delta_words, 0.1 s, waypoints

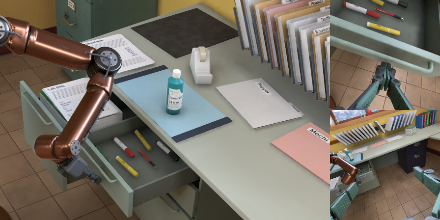R -428 918 932, 87 35 35, 38 -1 -93, 138. L -145 1324 1419, 51 79 34, 61 -6 -79, 0. Camera 1942, 4 58 81, 100 -7 0

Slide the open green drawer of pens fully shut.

R right 0 L right 57 down 1 away 38 tipaway 5 ccw 1 tipright 4 open 1
